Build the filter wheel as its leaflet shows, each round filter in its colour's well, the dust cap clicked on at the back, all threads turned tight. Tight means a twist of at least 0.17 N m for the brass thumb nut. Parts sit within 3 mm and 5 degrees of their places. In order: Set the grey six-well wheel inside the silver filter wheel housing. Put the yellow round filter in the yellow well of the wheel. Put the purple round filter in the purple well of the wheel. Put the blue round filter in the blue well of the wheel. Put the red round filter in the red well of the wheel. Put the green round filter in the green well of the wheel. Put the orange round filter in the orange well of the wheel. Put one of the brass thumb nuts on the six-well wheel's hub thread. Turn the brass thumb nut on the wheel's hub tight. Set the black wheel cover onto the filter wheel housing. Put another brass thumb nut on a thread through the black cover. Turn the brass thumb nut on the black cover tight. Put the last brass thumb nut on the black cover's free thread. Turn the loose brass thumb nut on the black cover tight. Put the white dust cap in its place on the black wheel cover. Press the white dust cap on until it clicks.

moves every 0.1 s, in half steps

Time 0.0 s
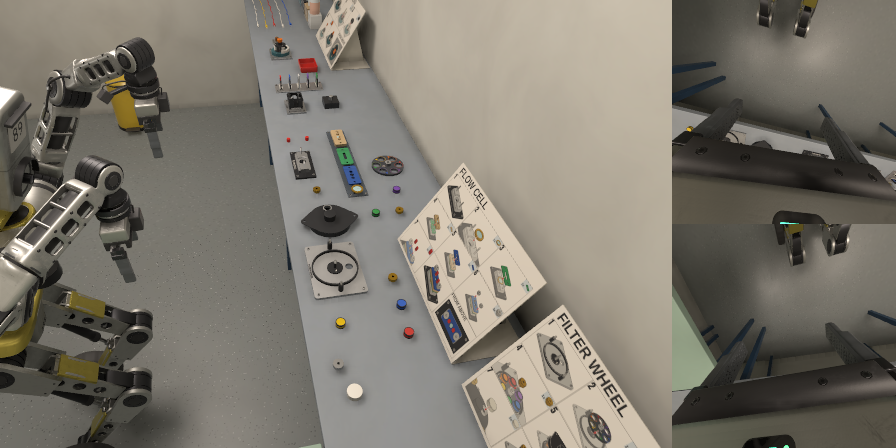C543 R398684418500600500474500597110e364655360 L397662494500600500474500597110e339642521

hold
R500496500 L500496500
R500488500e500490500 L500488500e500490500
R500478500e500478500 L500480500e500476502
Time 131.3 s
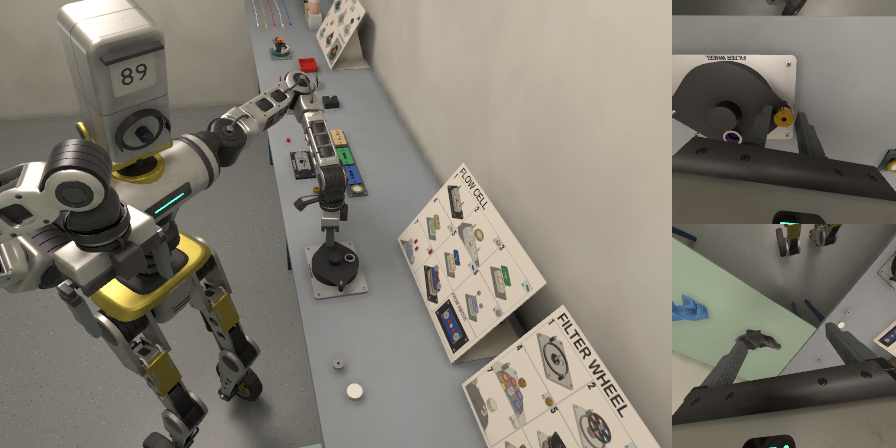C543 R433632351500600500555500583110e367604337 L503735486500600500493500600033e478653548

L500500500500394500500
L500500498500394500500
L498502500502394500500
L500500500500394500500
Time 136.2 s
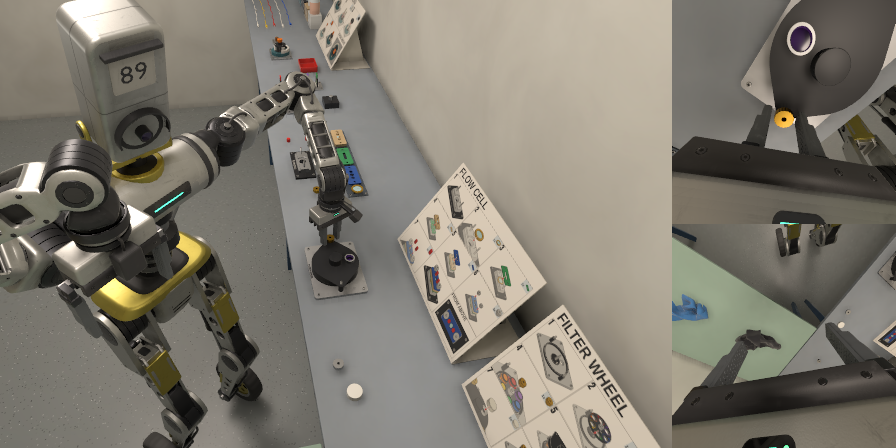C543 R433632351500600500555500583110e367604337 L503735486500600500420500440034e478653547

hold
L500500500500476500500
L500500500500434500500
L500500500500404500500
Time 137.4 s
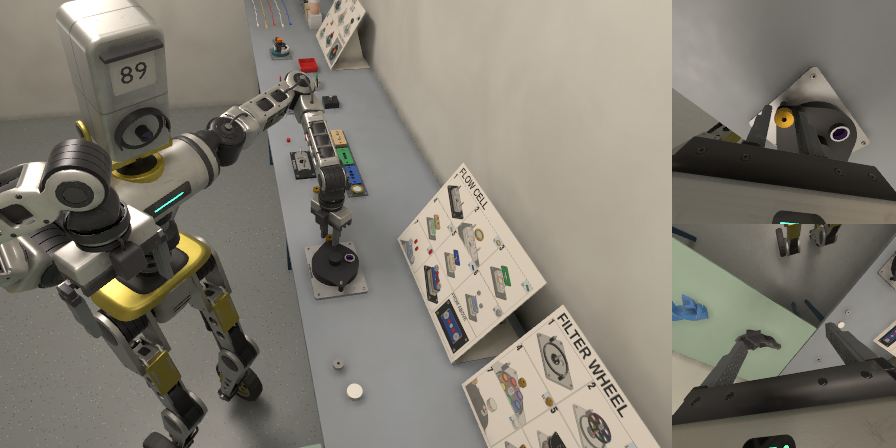C543 R433632351500600500555500583110e367604337 L503735486500600500579500438034e478653548

L500500500500394500500
L500500500500394500500
L500500500502394500500
L500500500502396500500
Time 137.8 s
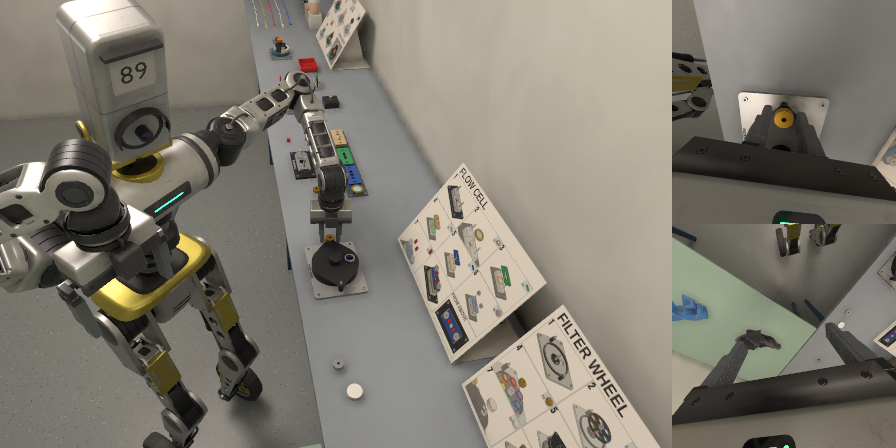C543 R433632351500600500555500583110e367604337 L503735486500600500599500514034e478652547

Re500500500 L500500500500396500500e498508502
L500500500500394500500
L502498498500394500500
L500500500500394500500
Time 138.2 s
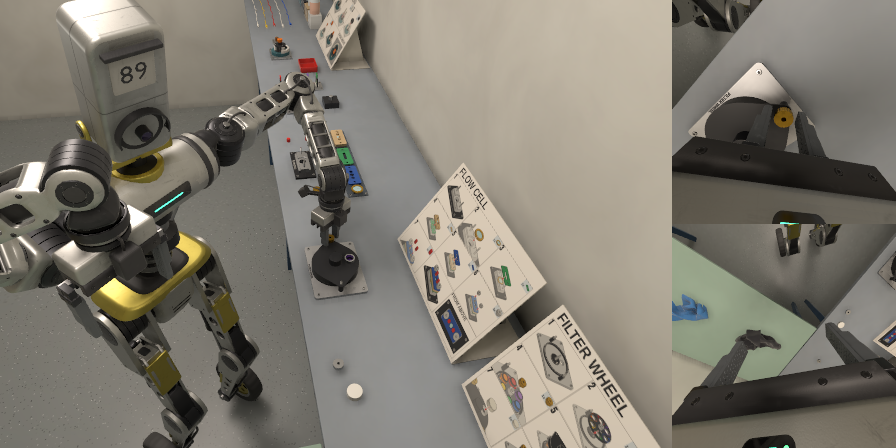C543 R433632351500600500555500583110e367604337 L503735485500600500559500581034e478653548

L500500500500394500500
L500500500500396500500
L500500500500396500500
L500500500500394500500
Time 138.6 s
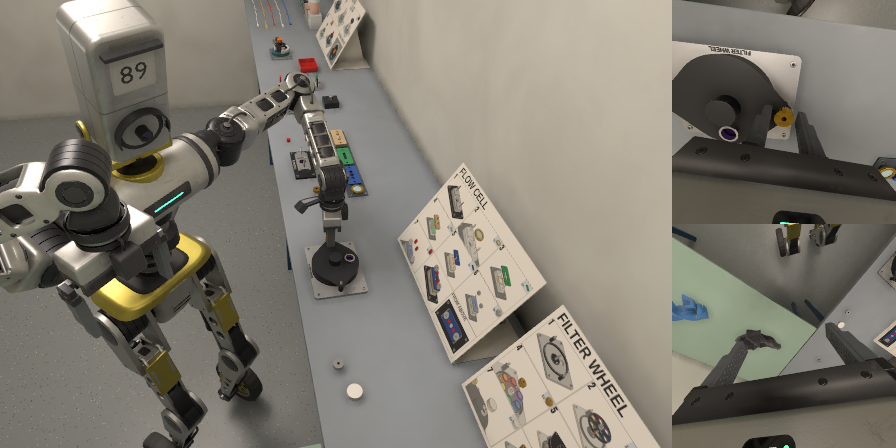C543 R433632351500600500555500583110e367604337 L503735485500600500483500599034e478653548

L500500500500394500500
L500500500500394500500
L500500500500394500500
L500500500500396500500
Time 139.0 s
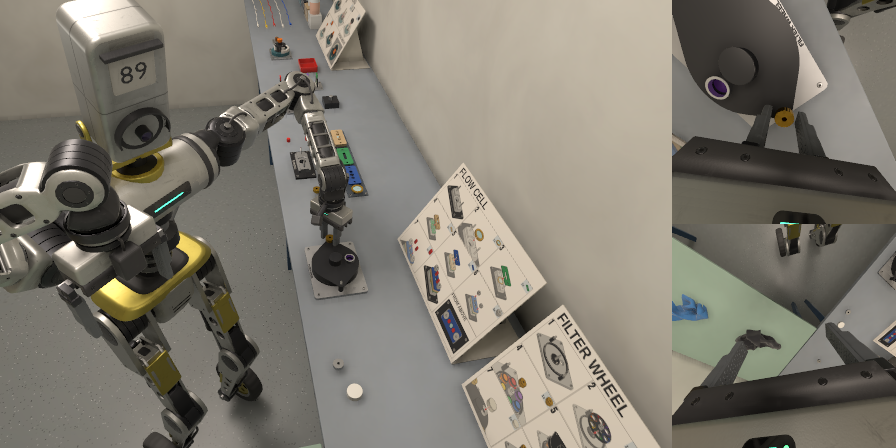C543 R433632351500600500555500583110e367604337 L503735485500600500417500556034e478653548

L500500500500396500500
L500500500500418500500
L500500500500460500500
hold
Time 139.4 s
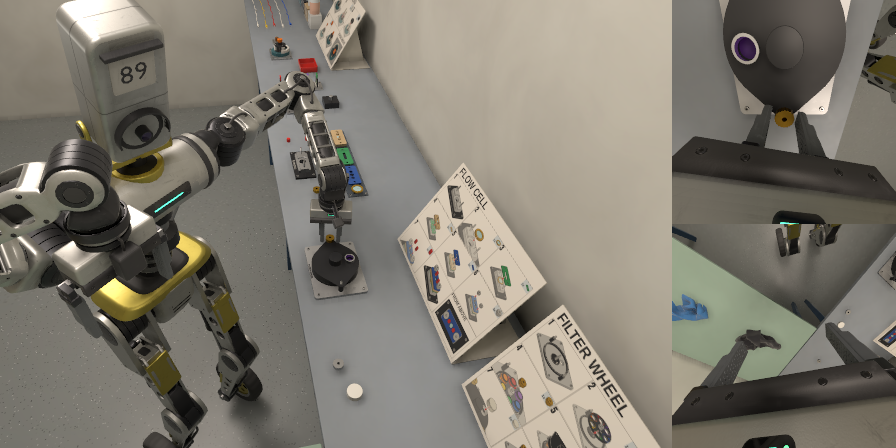C543 R433632351500600500555500583110e367604337 L503735485500600500400500502034e478653548

hold
L500500500500502500466
hold
hold
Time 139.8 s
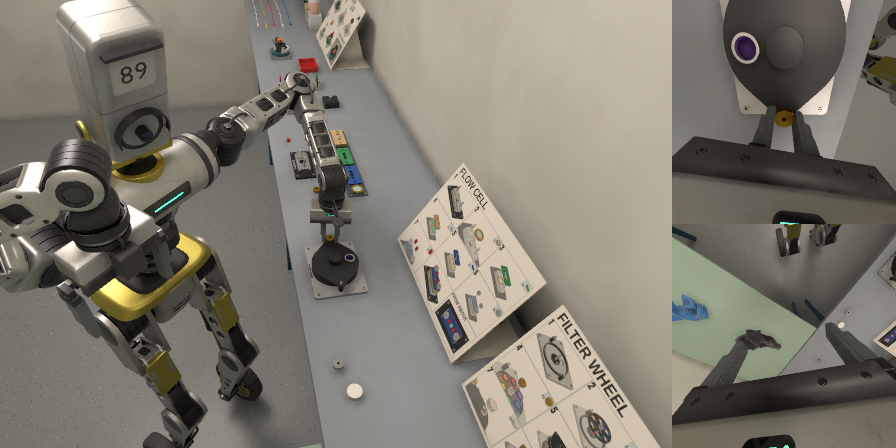C543 R433632351500600500555500583110e367604337 L503735485500600500400500502024e478653548

L500500500
L500500500500524500500
L500500500500566500500
L500500500500596500500
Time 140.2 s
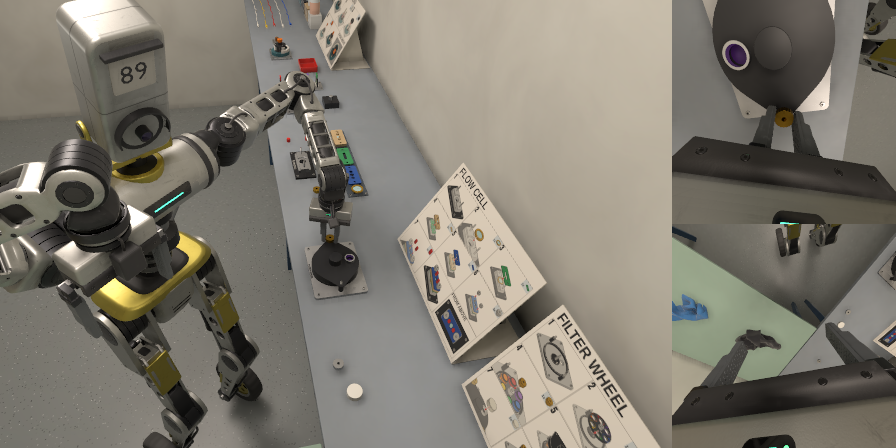C543 R433632351500600500555500583110e367604337 L503735485500600500403500525024e478653548

Re500500500 L500500500500604500500e498506502
L500500500500604500500
L500500500500606500500
L500500500500606500500
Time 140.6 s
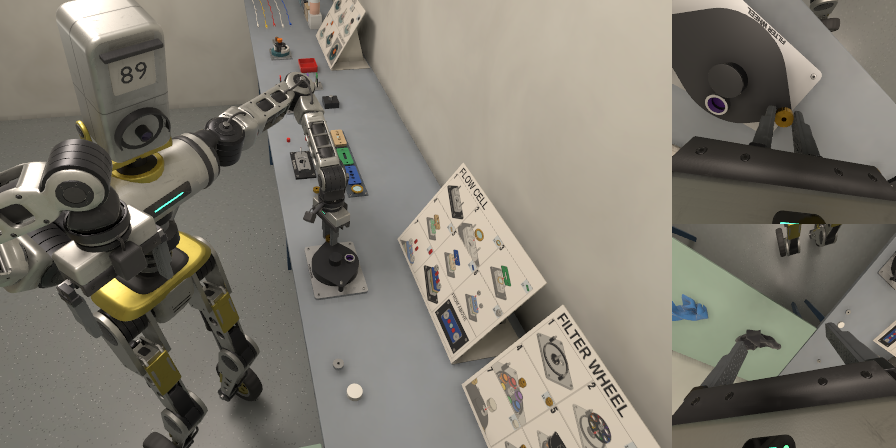C543 R433632351500600500555500583110e367604337 L503735485500600500450500587024e478653548

L500500500500606500500
L500500500500606500500
L500500500500606500500
L500500500500604500500
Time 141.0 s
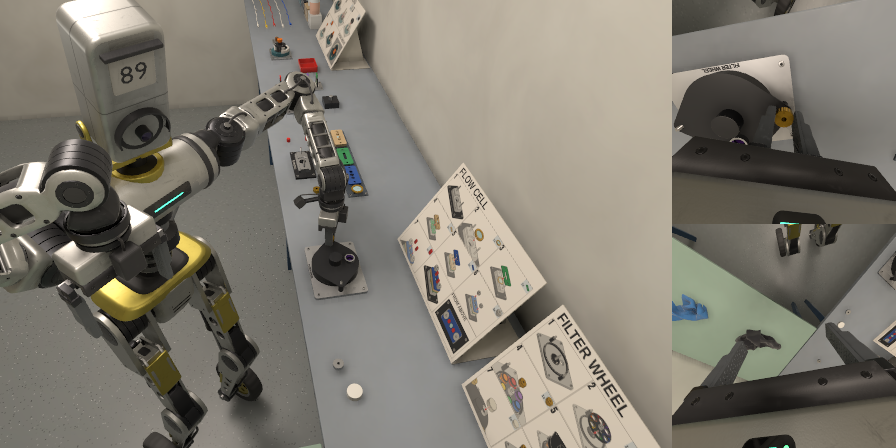C543 R433632351500600500555500583110e367604337 L503735485500600500528500596024e478653547

L500500500500604500500
L500500500500606500500
L500500500500606502500
L500500500500606502500
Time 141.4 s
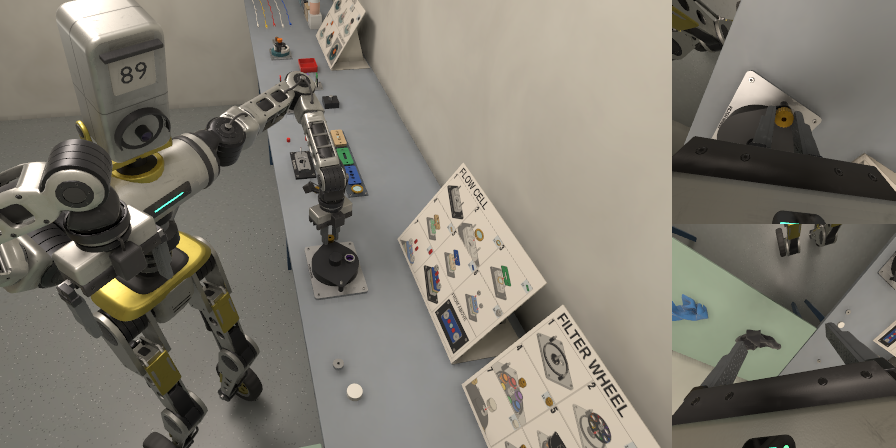C543 R433632351500600500555500583110e367604337 L503735485500600500589500546024e478653547

L500500500500606500500
L500500500498606500500
L500500500500606502500
L500500500500604500500
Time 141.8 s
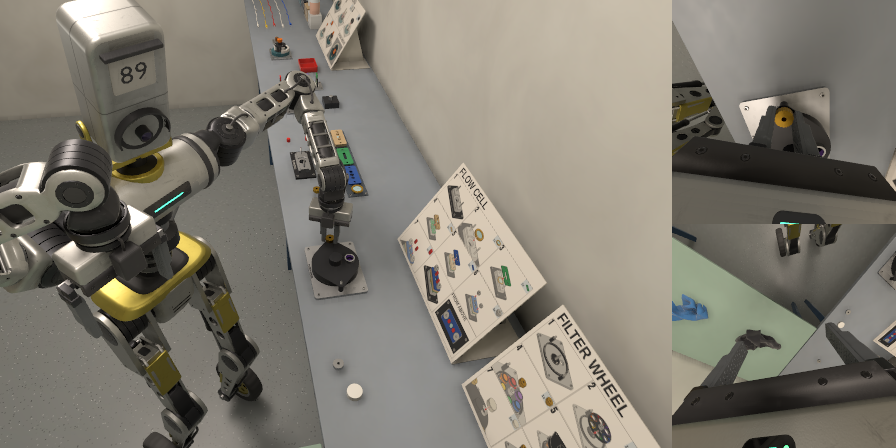C543 R433632351500600500555500583110e367604337 L503735485500600500595500468024e478653547

Re500500500 L500500500500604500500e498506502
L500500500500606500500
L500500500500606500500
L500500500500606502500
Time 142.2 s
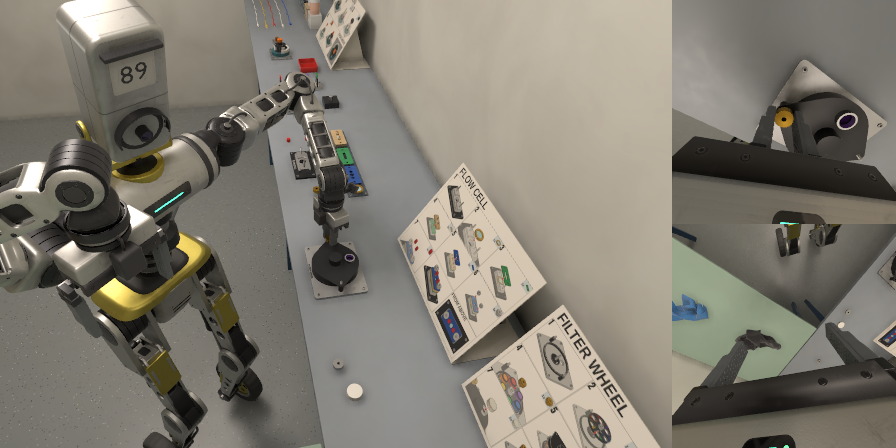C543 R433632351500600500555500583110e367604337 L503735485500600500543500410024e478653547

L500500500500606502500
L500500500500606500500
L500500500500606500500
L500500500500606500500
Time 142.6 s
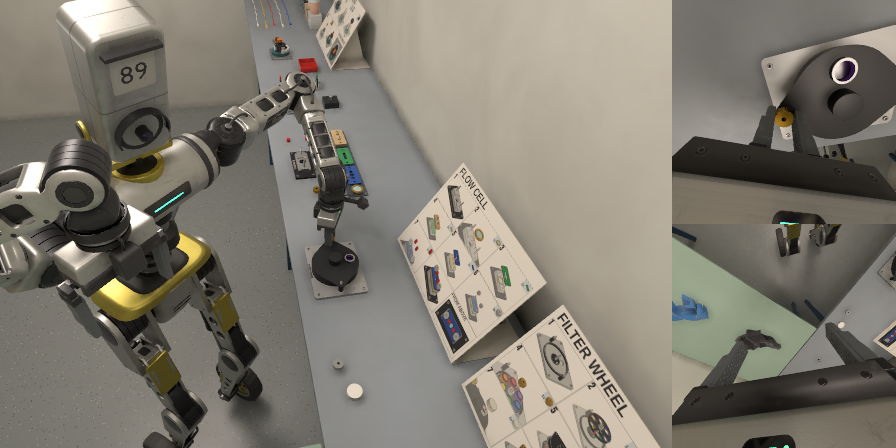C543 R433632351500600500555500583110e367604337 L503735485500600500465500406024e478653547

L500500500500606500500
L500500500500580500500
L500500500500538500500
hold
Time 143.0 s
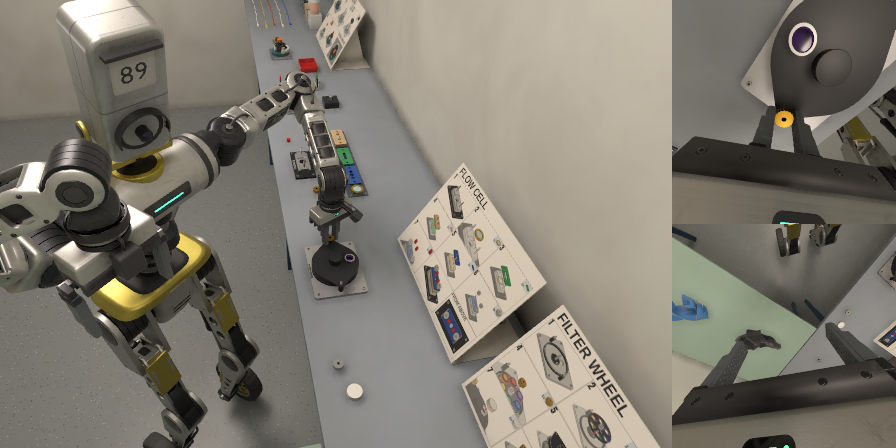C543 R433632351500600500555500583110e367604337 L503735485500600500420500440024e479653547

hold
L500500500500500500510
L500500500500500500509
hold
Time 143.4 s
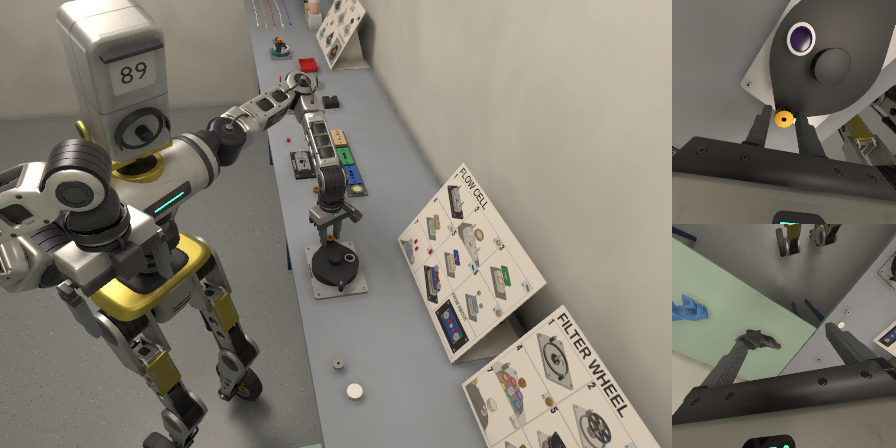C543 R433632351500600500555500583110e367604337 L503735485500600500420500441034e479653547

hold
L500500500500492500500
L500500500500456500500
L500500500500416500500
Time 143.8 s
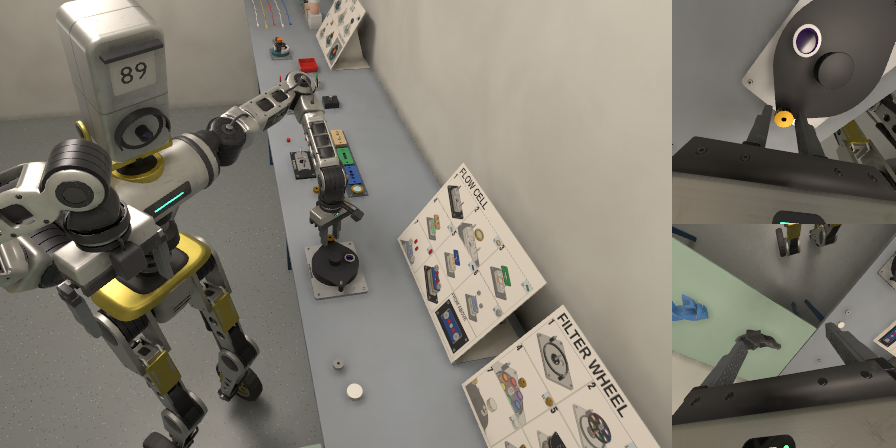C543 R433632351500600500555500583110e367604337 L503735485500600500429500430033e479653547

L500500500500398500500
L500500500500394500500
L500500500500394500500
Re498500500 L500500500500394500500e496506501
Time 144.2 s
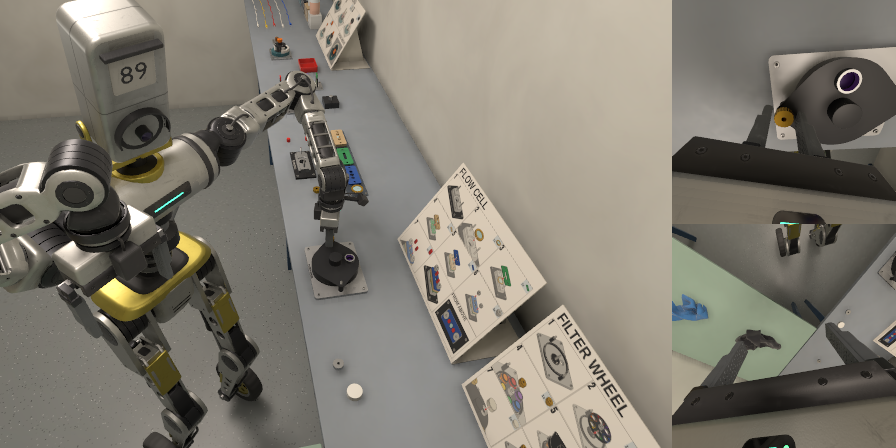C543 R433632351500600500555500583110e367604337 L503735485500600500500500400033e479652547

L500500500500396500500
L502500500500396498500
L500502502502394500500
L500500500500394500500
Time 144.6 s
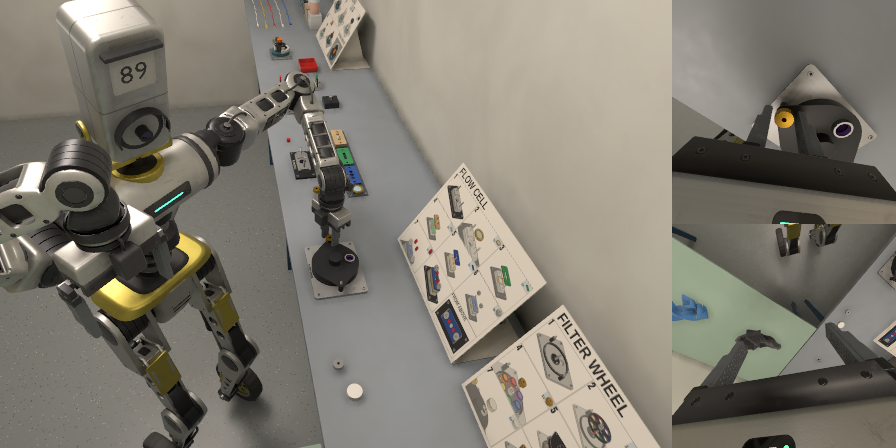C543 R433632351500600500555500583110e367604337 L503735486500600500572500431033e478653548

L500500500500394500500
L500500500500396500500
L500500498500396500500
L500500498500394500500
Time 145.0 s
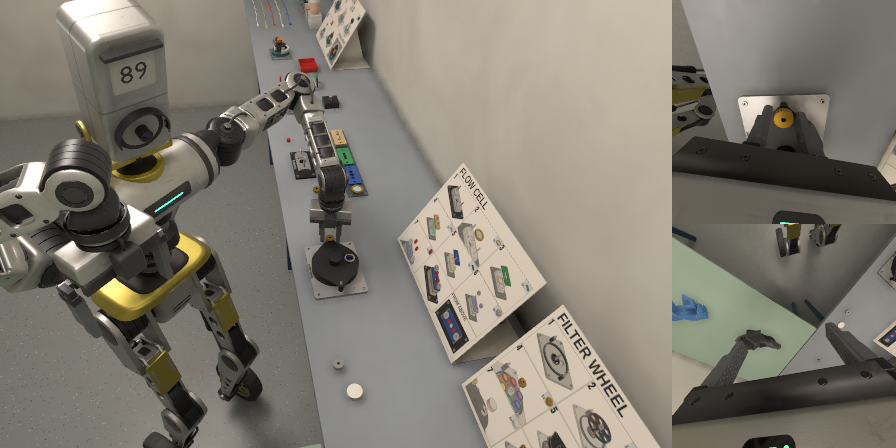C543 R433632351500600500555500583110e367604337 L503735486500600500600500503033e478653547

L500500500500394500500
L500500500500394500500
L500500500500394500500
L500500500500396500500
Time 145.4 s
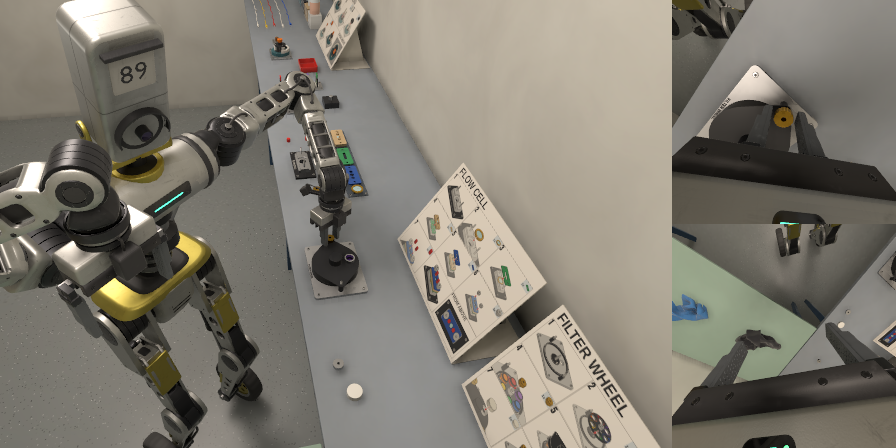C543 R433632351500600500555500583110e367604337 L503735486500600500566500575033e478653547

L500500500500396500500
L500500500500394500500
L500500500500394500500e498506502
Re497496504 L500500500500396500500
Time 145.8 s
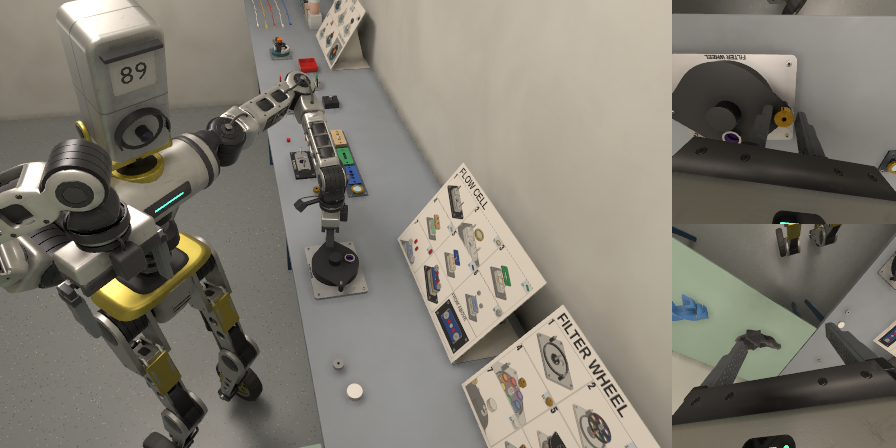C543 R433632351500600500555500583110e367604337 L503735485500600500493500600033e478653547

L500498500500396500500e500502500
L500500500500394500500
L498502500500394500500
L500500500500394500500
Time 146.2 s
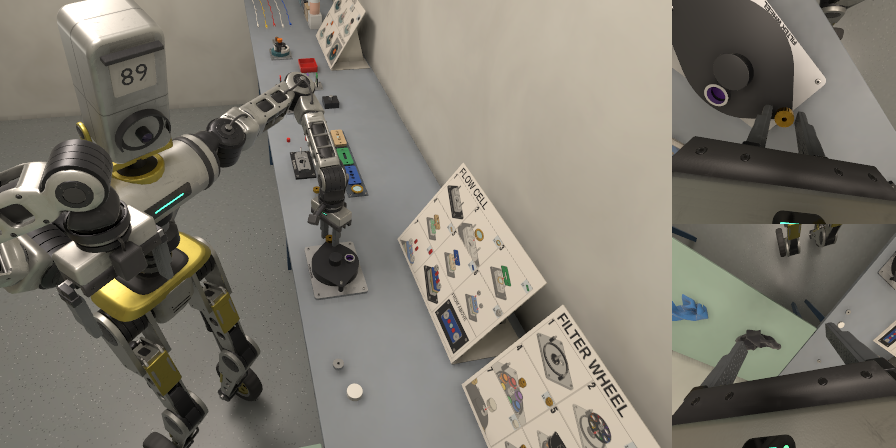C543 R433632351500600500555500583110e367604338 L503735485500600500423500564033e478653548

L500500500500394500500
L500500500500402500500
L500500500500440500500
L500500500500480500500
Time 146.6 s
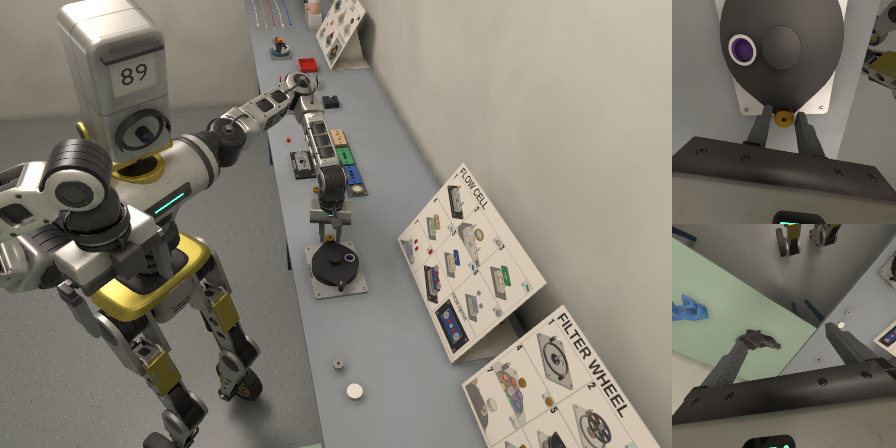C543 R433632351500600500555500583110e367604338 L503735485500600500400500504033e478653547

hold
L500500500500500500467
hold
hold
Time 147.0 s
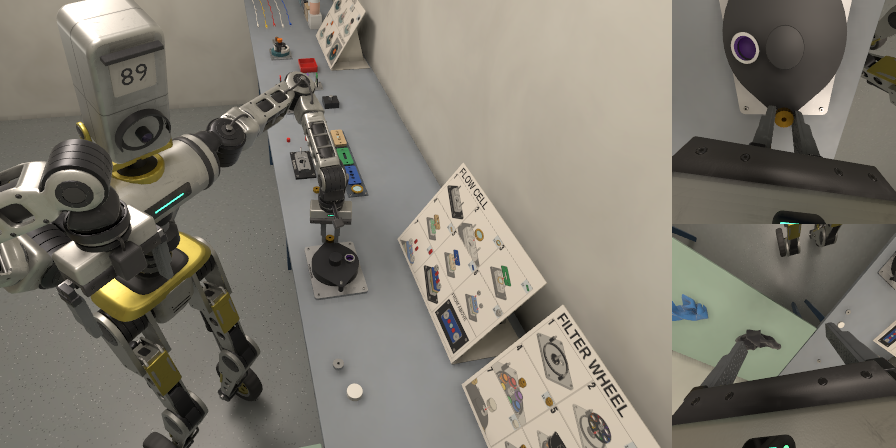C543 R433632351500600500555500583110e367604338 L503735485500600500400500502024e478653547

hold
L500500500500508500500
L500500500500546500500
L500500500500584500500
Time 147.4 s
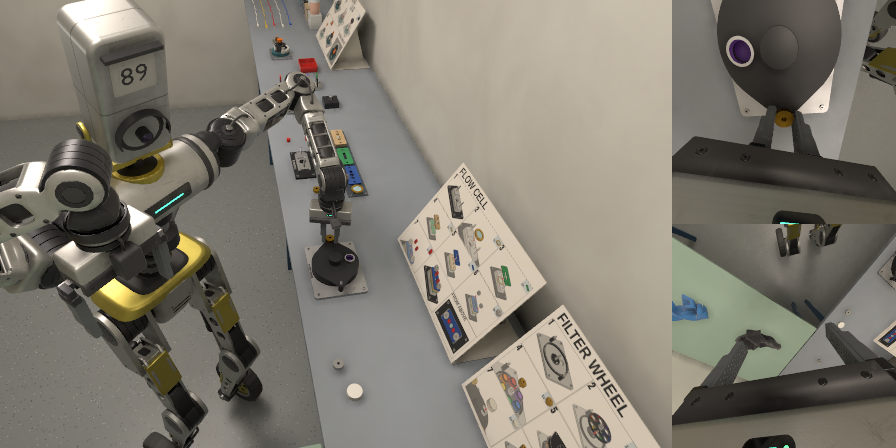C543 R433632351500600500555500583110e367604338 L503735485500600500401500517024e478653547

L500500500500602500500
L500500500500604500500
L500500500500604500500
L500500500500606500500
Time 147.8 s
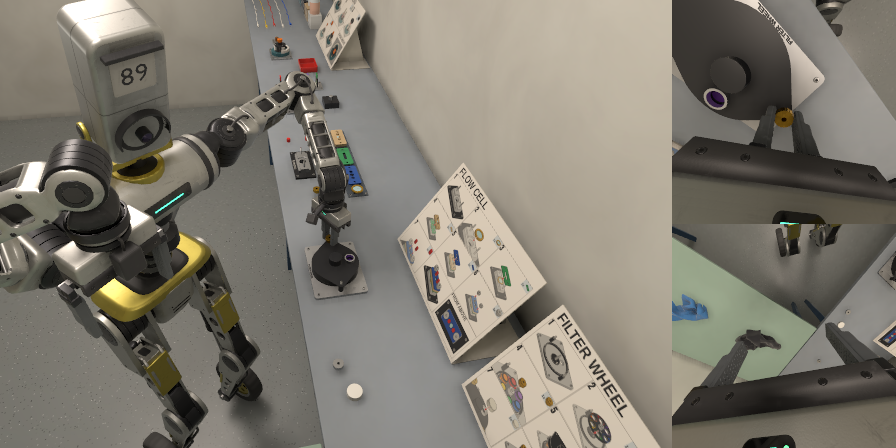C543 R433632351500600500555500583110e367604338 L503735485500600500442500581024e478653547

Re500498500 L500500500500606500500e498506502
L500500500500606500500
L500500500500606500500
L500500500500606500500
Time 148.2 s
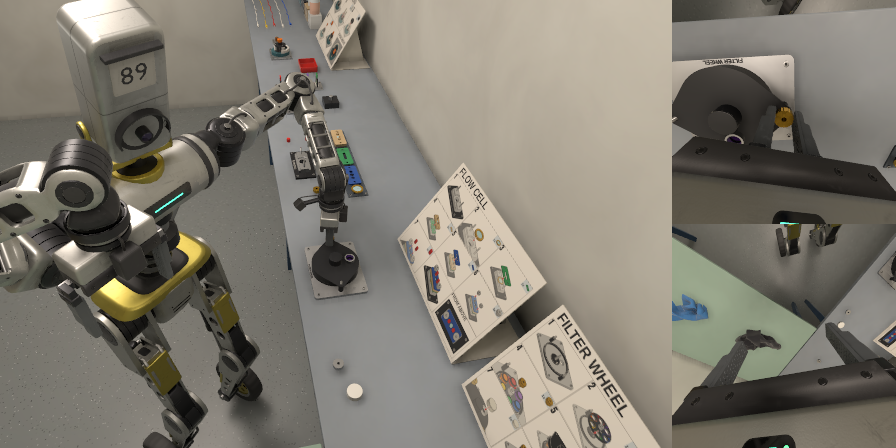C543 R433632351500600500555500583110e367604338 L503735485500600500519500598024e478653548

L500500500500606500500
L500500500500606502500
L500500500500604502500
L500500500500604500500
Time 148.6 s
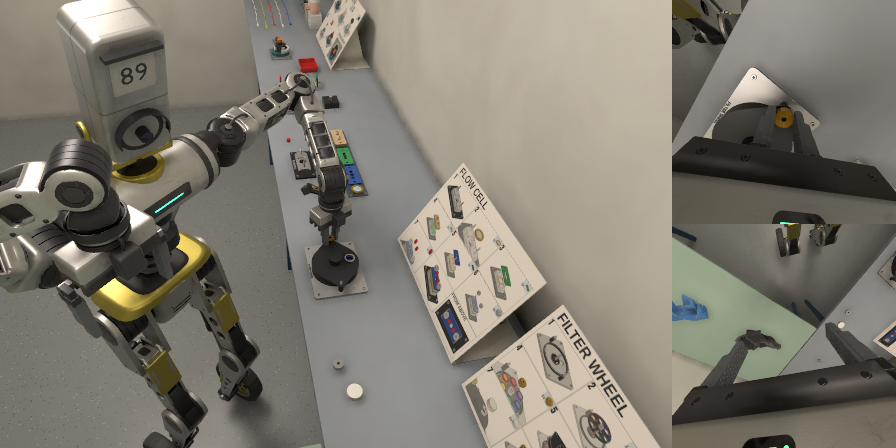C543 R433632351500600500555500583110e367604338 L503735485500600500584500555024e478653547

L500500500500606500500
L500500500500606500500
L500500500500606502500
L500500500500606502500
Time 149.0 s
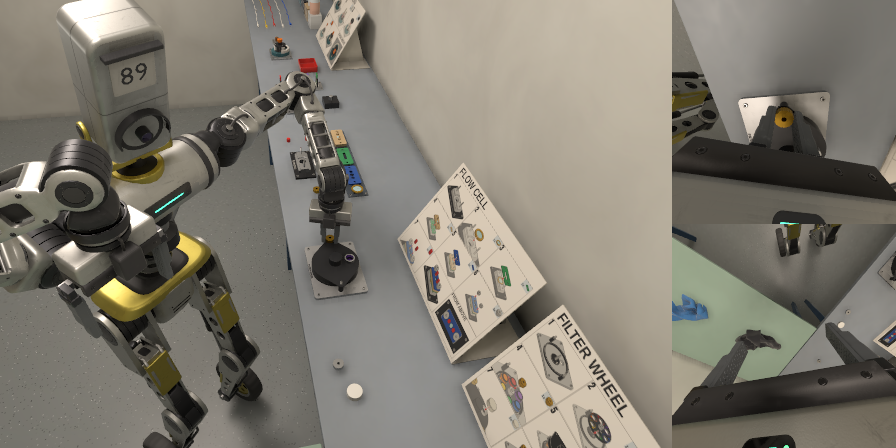C543 R433632351500600500555500583110e367604338 L503735485500600500597500478024e478653547

L500500500500606500500
L500500500500606500500
L500500500500604500500
L500500500500604502500
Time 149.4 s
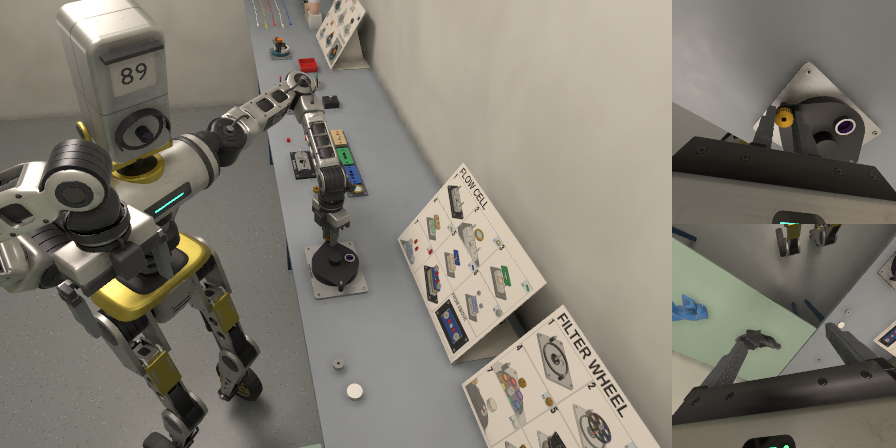C543 R433632351500600500555500583110e367604338 L503735485500600500552500415024e479653547

L500500500500606502500
Re500498500 L500500500500606500500e498506502
L500500500500606500500
L500500500500606500500
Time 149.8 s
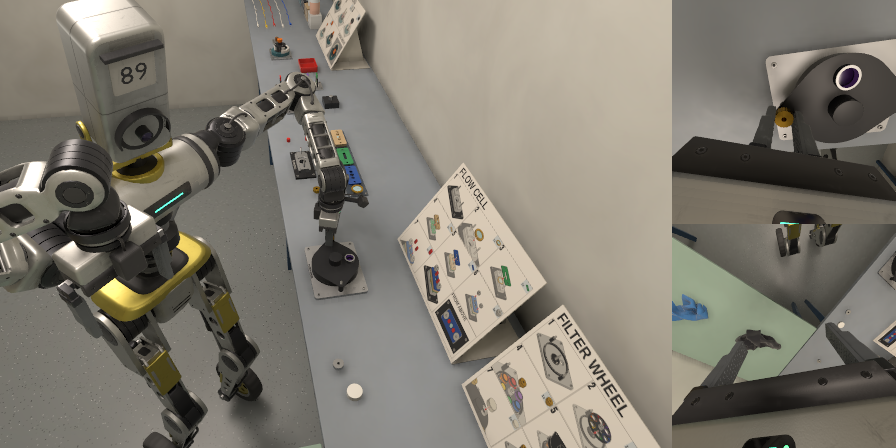C543 R433632351500600500555500583110e367603338 L503735485500600500474500403024e478653547

L500500500498606500500
L500500500498598500500
L500500500500560500500
L500500500500522500500
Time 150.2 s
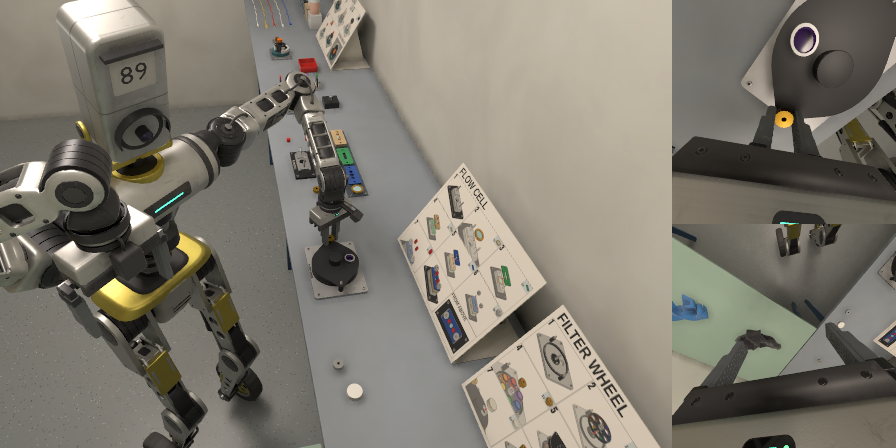C543 R433632351500600500555500583110e367604338 L503735485500600500421500439024e478653547

hold
hold
L500500500500498500510
hold
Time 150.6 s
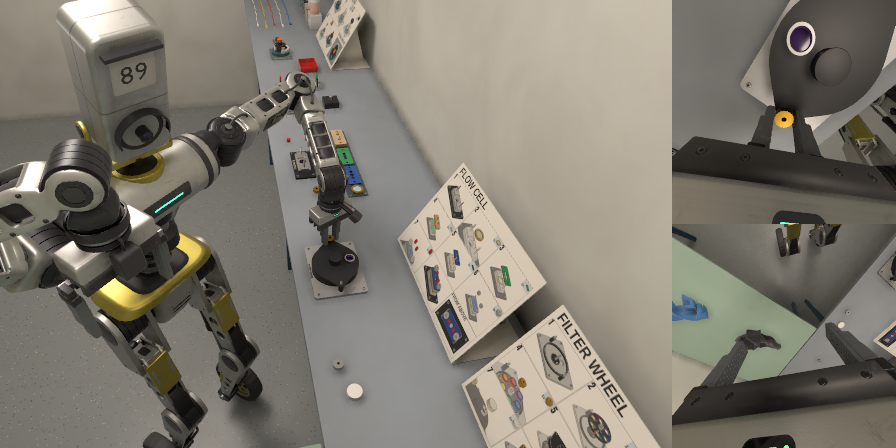C543 R433632351500600500555500583110e367604338 L503735485500600500420500441034e478653547

hold
hold
L500500500500494500500
L500500500500456500500
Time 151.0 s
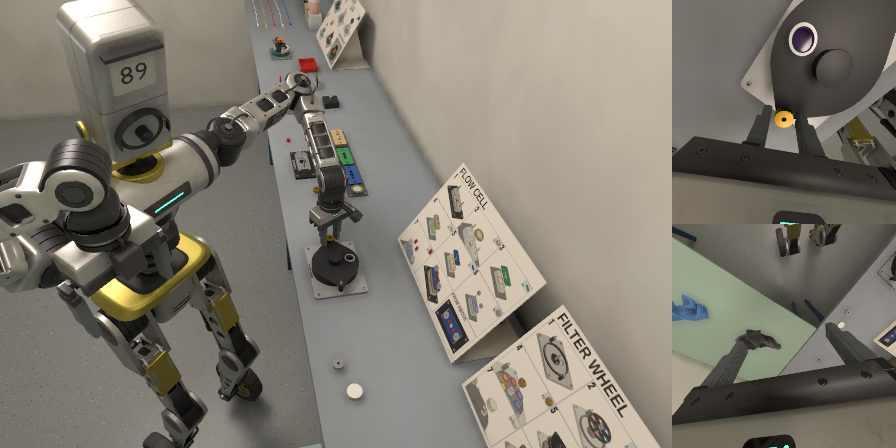C543 R433632351500600500555500583110e367604338 L503735486500600500424500435034e478653547

L500500500500416500500
L500500500500398500500
L500500500500394500500
L500500500500394500500
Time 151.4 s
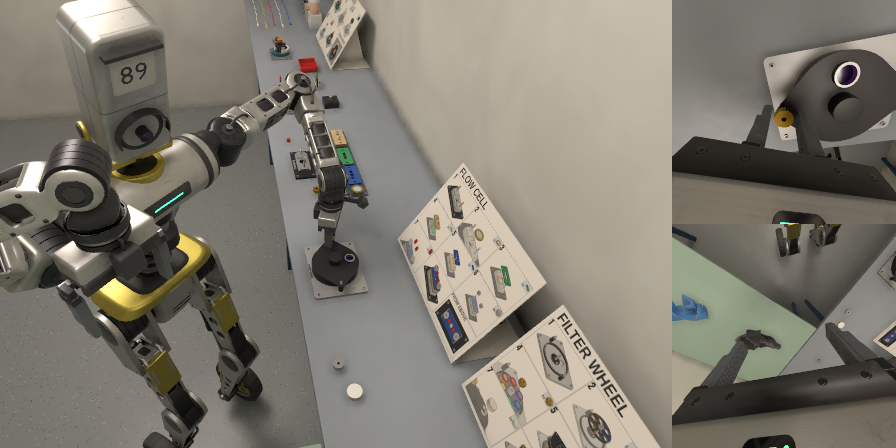C543 R433632351500600500555500583110e367604338 L503735485500600500490500401034e478653547

L500500500500394500500
L500500500500394500500
L500500500500394500500
L500500500500396500500
